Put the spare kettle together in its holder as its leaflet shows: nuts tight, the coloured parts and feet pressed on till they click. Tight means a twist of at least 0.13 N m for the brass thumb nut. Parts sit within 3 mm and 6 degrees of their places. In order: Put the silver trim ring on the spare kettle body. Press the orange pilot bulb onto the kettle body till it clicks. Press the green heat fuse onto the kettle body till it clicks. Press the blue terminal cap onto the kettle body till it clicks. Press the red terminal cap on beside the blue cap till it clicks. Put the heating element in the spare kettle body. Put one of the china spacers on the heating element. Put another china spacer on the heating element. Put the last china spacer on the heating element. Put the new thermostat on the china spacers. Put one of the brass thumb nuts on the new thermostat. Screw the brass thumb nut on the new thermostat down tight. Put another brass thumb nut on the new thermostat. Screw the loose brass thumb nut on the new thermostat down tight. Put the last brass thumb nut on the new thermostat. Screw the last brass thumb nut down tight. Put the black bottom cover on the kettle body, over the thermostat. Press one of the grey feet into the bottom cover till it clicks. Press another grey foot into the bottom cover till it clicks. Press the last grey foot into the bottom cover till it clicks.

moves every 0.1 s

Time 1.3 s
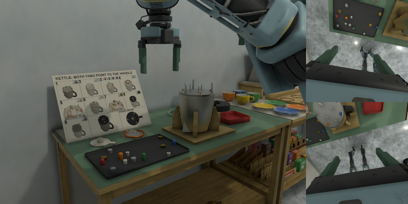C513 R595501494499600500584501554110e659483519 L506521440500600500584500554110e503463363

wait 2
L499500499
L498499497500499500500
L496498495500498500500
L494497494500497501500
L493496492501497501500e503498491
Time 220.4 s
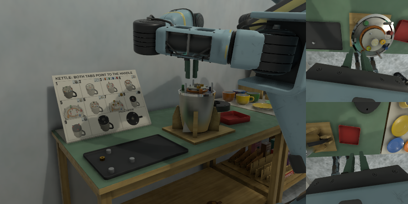C513 R616528564500600500571500571016e689497569 L538535501500600500592500539024e496496440

L456505470499496500500
L456510471499497500500
L458515472500497500500e488510458
L459519472500497500500e491510459
L460523472500497501500e493512458
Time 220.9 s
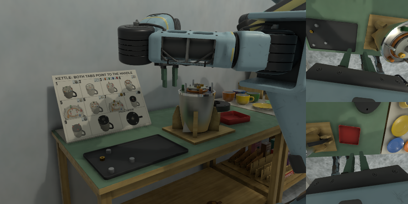C513 R616528564500600500571500571016e689497569 L517541487501600500590499544034e488501416

L460525473499497501500e496511462
L461526474499497500500
L461526474500497500500
L461527473
L461525473500498501500
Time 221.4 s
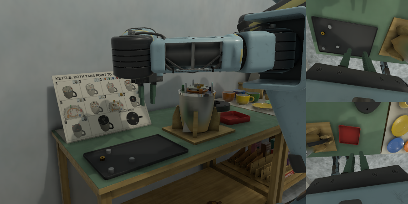C513 R616528563500600500571500571016e689497569 L493556472501600500587500549034e488508396

L461525473500497501500
L461526473500497501500
L461526473500497500500e504503479
L461525473500497500500
L461524473500497501500
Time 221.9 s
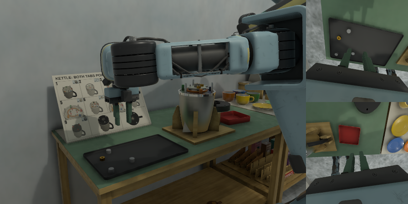C513 R616528563500600500571500571016e689497569 L471570458501600500584500554034e490511384

L462525474500497501500
L465526475500497501500
L470526479500498501500
L480523486
L491519494
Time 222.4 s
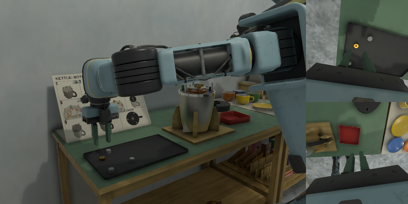C513 R616528563500600500571500571016e689497569 L456583448500600500582500557034e491515380

L498511498
hold
L500500500
hold
hold
L500508501
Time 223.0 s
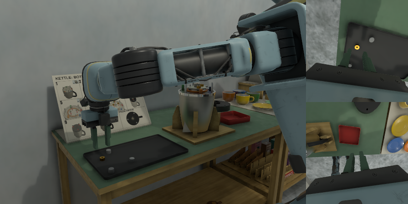C513 R616528564500600500571500571016e689497569 L456585448500600500582500557034e491516380

L500517501
L499521500
L499519500
L500517500
L500514500e499502504
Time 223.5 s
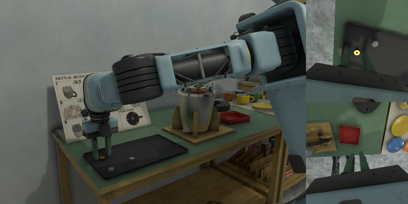C513 R616528564500600500571500571016e689497569 L456595448500600500582500557034e491520382

L500508500
hold
hold
L500500500499500500476
hold
L500500500
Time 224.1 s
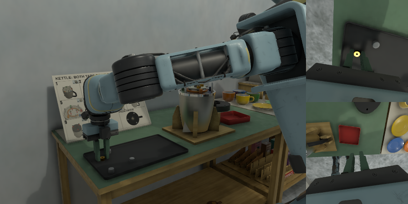C513 R616528564500600500571500571016e689497569 L456597449500600499582500557016e491520383

hold
hold
L500500500500500500493
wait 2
L501489501
L503477503501499500500
L511467510501495500500
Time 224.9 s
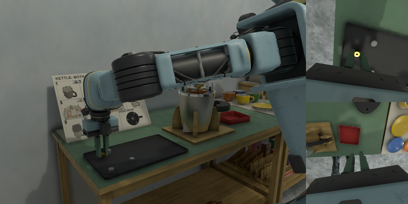C513 R616528564500600500571500571016e689497569 L456592449500600500582500557016e491518382

L521464519500491500500
L530466527499488500500
L535471531500487499500e496492513
L536474532500486499500e495491518
L536473532500485499500
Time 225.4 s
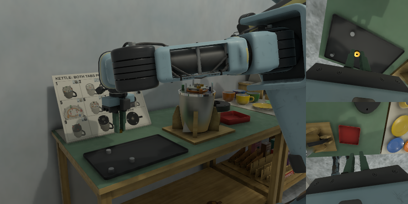C513 R616528564500600500571500571016e689497569 L472574462500600500568500574016e489513386

L537473532500485500500
L536472532500486500500
L536473532500486499500
L536473532500485499500
L537473532500485500500e499489534
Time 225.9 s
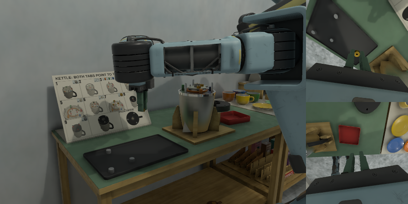C513 R616528564500600500571500571016e689497569 L492560479500600500545500589016e487511401

L537472532500486500500e501486538
L537473531500486500500e503487539
L537473531500485500500e505487540
L536472532500485500500e507486540
L536472532500485499500e510485541
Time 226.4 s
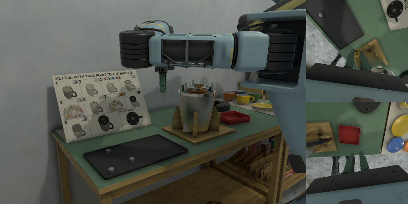C513 R616528563500600500571500571016e689497569 L512545495499600499519501598016e489503422

L537474532500486499500e513483540
L537476532500486500500
L539485534500484501500
L540495534500484500500
L536503531500486500500
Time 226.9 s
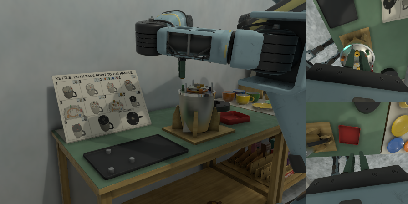C513 R616528564500600500571500571016e689497569 L534535512500600499491501600016e499496445

L529508525501489500500
L517514514501493500500
L506517505
L501511501
L500504500
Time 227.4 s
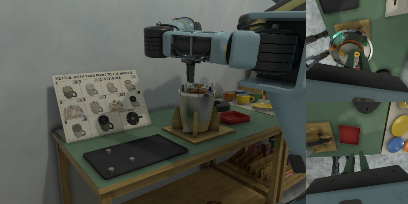C513 R616528563500600500571500571016e689497569 L542541519500600500479500598016e504499453

hold
hold
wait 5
L500501500
L500502499
L500504499
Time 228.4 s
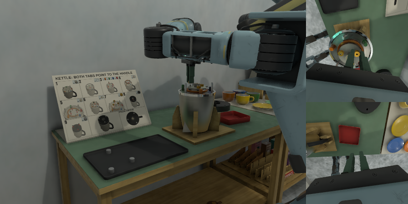C513 R616528564500600500571500571016e689497569 L542542519500600500480500598016e504499452

L500505500
L500505500
L500505500
L500505500
L501506500e500499500
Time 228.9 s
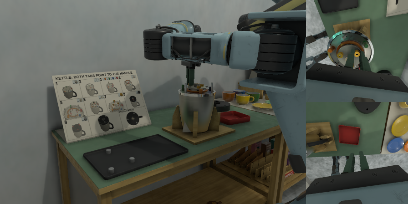C513 R616528564500600500571500571016e689497569 L542544519500600500480500598016e504501452

L500506500
L500500500
hold
hold
hold
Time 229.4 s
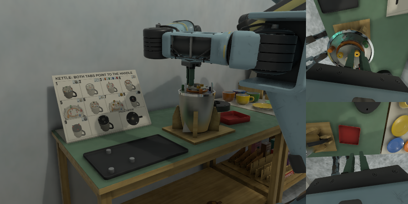C513 R616528563500600500571500571016e689497569 L542544519500600500480500598016e503500452

hold
hold
L500500500500523500505
L500500500500546500500
L500500500500555499500
L500500500500555499500
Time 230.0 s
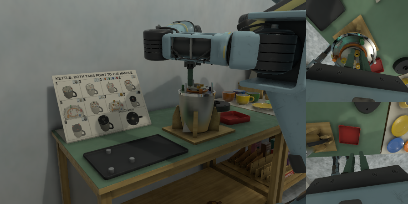C513 R616528564500600500571500571016e689497569 L542544519500600500533500594016e504501452

L500500500500555499500
L500500500500551499500e500500500
L500500500500536500500
L500500500501516500515
L500500500500485500505
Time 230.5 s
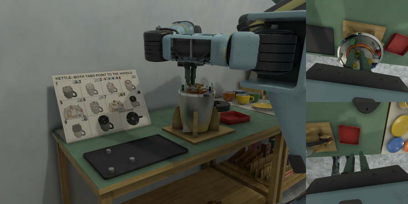C513 R616528564500600500571500571016e689497569 L542544519500600499588501548016e504502453

L500500499500458500500
L500500500500446501500e499497498
L500500500500444501500
L500500500499445500500
L500501500499449500500
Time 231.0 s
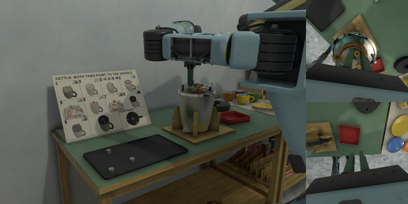C513 R616528563500600500571500571016e689497569 L542544519500600500525500597021e504502452

L500500500500464500500e500497500
L500500500500484500491
L500500500500515500500
L500500500500542500500
L500500500501554499500
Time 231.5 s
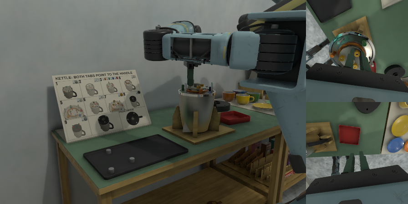C513 R616528563500600500571500571016e689497569 L542544519500600499512501599017e504502453

L501500500501556499500e500500500
L500500500501555500493
L500500500500551500504
L500500499500536500500
L500500499500516500514
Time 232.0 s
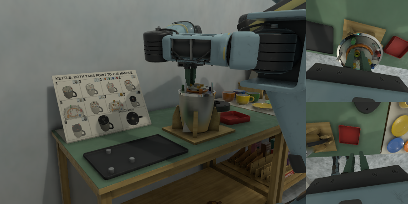C513 R616528564500600500571500571016e689497569 L542544519500600500586500550017e504503453

L500500499500485500504
L500500500499458500500e500497500
L500500501499446500500
L500500501500444501500
L500500500500446501500e499497498
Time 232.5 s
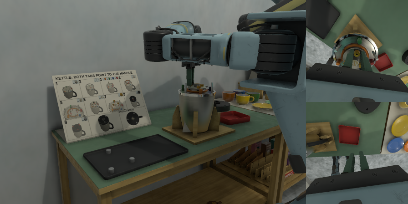C513 R616528564500600500571500571016e689497569 L542544519500600499535501594021e504502453

L500500500500449500500
L500500500500464500500
L500501500500484500491
L500500500500515500500
L500500500500542500500
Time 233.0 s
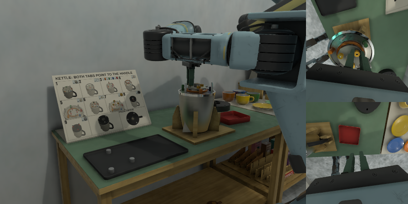C513 R616528563500600500571500571016e689497569 L542544519500600500493500600016e504502452

L500500500500554499500e500500500
L500500500500556499494
L500500500501555499500
L500500500501551499500
L500500500500536500500e501499501
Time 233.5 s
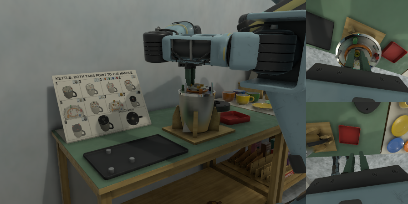C513 R616528564500600500571500571016e689497569 L542544519500600500580500560016e504503453

L500500500500516500515
L500500499500485500505
L500500499500458501500
L500500500500446501500e500496500
L500500501499445500500
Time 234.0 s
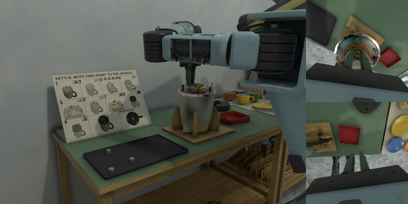C513 R616528563500600500571500571016e689497569 L542545519500600500554500584021e504502453

L500499500499445500500
L500500500500449501500
L500500500500463501500
L500500500500484500491
L500500500500515499500e500498500
